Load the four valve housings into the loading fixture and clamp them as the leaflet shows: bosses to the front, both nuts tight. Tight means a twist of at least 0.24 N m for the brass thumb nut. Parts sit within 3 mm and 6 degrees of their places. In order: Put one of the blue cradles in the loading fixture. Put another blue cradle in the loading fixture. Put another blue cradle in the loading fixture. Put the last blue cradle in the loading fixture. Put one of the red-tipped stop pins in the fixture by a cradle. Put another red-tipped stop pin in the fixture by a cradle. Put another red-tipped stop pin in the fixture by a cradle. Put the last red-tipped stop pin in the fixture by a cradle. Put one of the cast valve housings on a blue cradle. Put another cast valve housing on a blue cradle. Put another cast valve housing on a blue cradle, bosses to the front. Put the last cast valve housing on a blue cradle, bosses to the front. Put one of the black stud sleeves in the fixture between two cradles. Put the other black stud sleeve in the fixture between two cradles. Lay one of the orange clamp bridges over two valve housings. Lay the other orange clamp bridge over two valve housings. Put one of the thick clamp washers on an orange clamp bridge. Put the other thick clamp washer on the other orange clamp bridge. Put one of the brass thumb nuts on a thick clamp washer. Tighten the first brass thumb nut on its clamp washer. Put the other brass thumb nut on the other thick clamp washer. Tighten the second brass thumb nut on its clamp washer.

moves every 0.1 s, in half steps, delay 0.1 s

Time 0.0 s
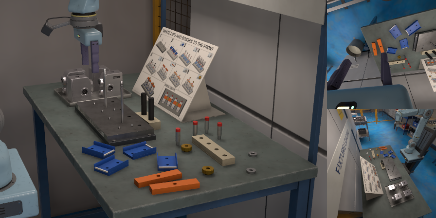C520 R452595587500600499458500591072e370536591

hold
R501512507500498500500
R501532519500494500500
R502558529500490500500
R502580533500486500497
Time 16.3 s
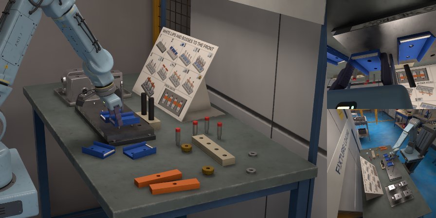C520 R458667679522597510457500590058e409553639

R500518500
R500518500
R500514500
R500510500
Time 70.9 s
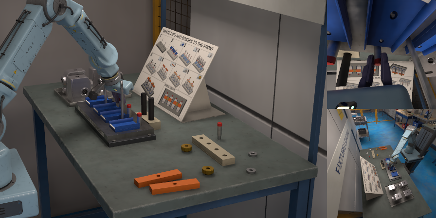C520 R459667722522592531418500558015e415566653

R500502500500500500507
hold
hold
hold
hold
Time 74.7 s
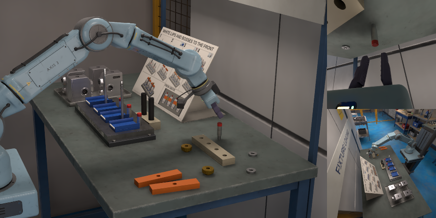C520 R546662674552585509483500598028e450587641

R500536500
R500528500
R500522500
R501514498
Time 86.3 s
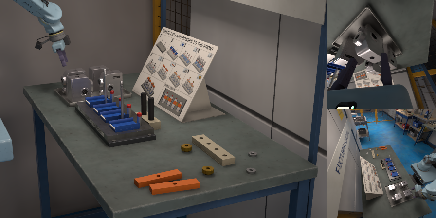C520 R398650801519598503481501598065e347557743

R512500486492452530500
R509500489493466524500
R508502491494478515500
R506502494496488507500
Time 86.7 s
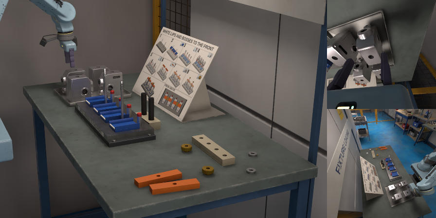C520 R401650798501600500454500589065e358557741

hold
hold
hold
R501516498
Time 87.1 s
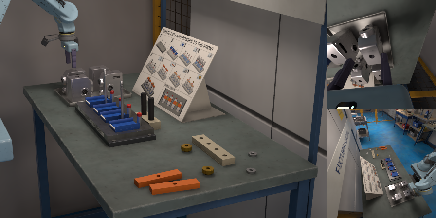C520 R401650798500600500453500588065e359557741

R501530498
R501536498
R501532498500498500500
R501526498
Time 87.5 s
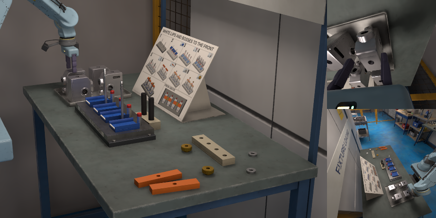C520 R401657797500600500453500588065e360560743

R500520500
R501514498
R502508497
hold
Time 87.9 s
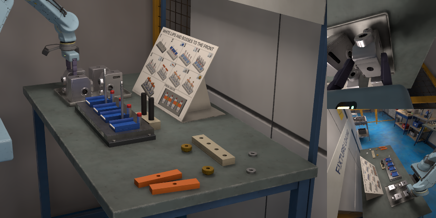C520 R402660797500600500453500588065e361561744

hold
R500500500500500500460
R500500500500500500460
R500500500500500500460
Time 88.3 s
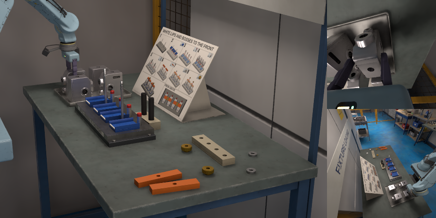C520 R402660797500600500453500588051e361561744

R500500500500500500460
R500500500500500500490
R500500500500500500490
R500500500500500500490
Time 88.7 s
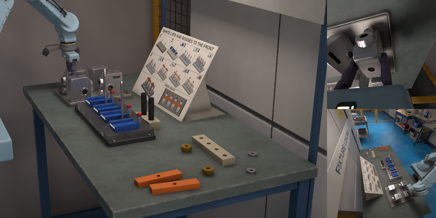C520 R402660797500600500453500588051e361561744

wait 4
R500478496
R501452491
R505422484
R506402478
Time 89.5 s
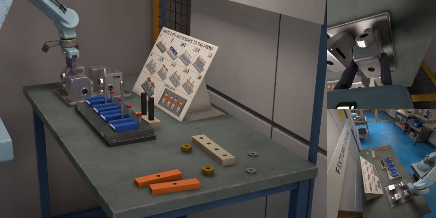C520 R402649794500600500453500588051e360557739

R507392472
R507394467
R512410451500502500500
R517430434
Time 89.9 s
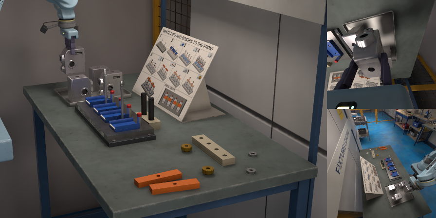C520 R404629786499600500454500589051e356549728

R522464414
R525496406
R528510400498502499500
R527510398
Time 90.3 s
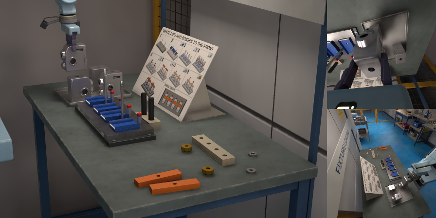C520 R410629765500600500454500589051e355543715

R527512398
R529512399498502499500
R529512401
R532510401498502499500
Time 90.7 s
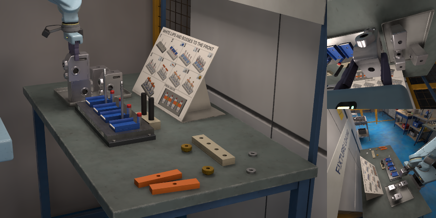C520 R416632743500600500455500589051e355541706

R536512401
R538512402498502499500
R543512405
R551510416498504499500
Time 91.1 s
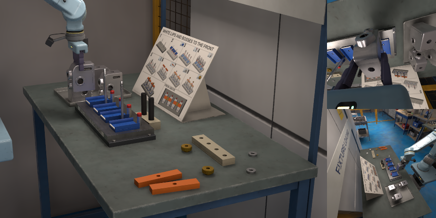C520 R423635725499600500456500590051e358540701

R565510443e541514517
R572510475e552522530
R568508502
R558506515
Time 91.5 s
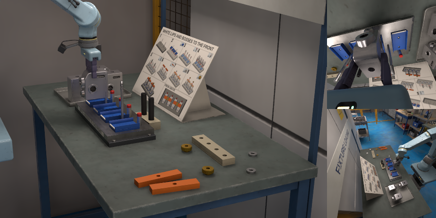C520 R439639718499600500457500590051e369544705

R539502520
R524500514
R511496504499502497500
hold
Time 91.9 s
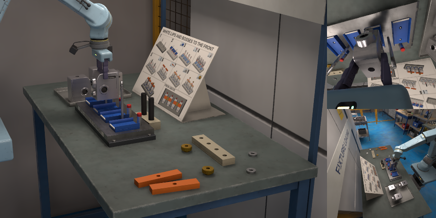C520 R444640720500600500458500591051e374547708

hold
hold
R501502503
R502512504
R503522502498498499500
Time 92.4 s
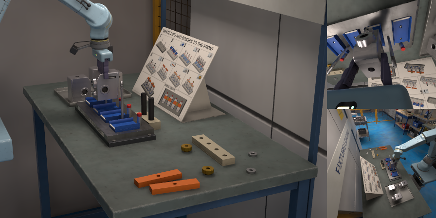C520 R444641721500600500458500591051e375548709

R503528499
R502528501
R503522502
R502514501
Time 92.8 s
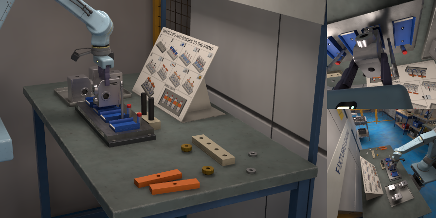C520 R445648721500600499457500590051e378550711

R498510499
R498508499
R499504497
R498500499
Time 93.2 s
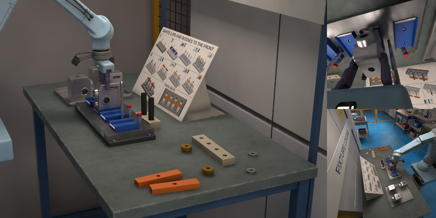C520 R445650721500600500457500590051e379551711

hold
hold
hold
R501502498500500500510
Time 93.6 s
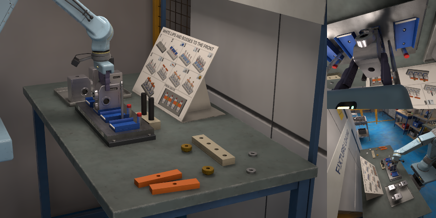C520 R445651721500600500457500590051e379551711

R501502498500500500507
R500500500
hold
hold
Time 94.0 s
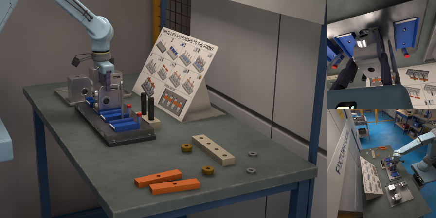C520 R445651721500600500457500590058e379551711

hold
R494478499
R485454498
R464440502
R450440510500500500507
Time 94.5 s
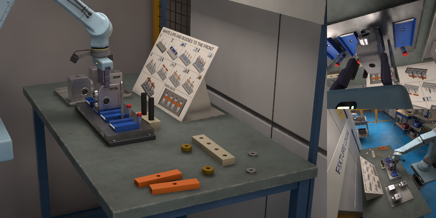C520 R441643721500600499457501590058e373547708

R456446544500498500500
R474456577
R491466599499496502500
R498472600
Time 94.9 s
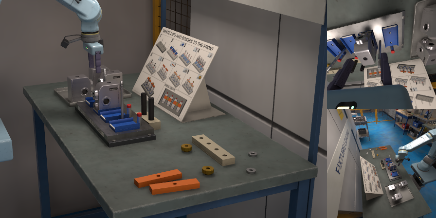C520 R435633732501600499456501590065e366544709

R502492600502498501500
R505514602502498501500
R509532600
R508540597500498500500
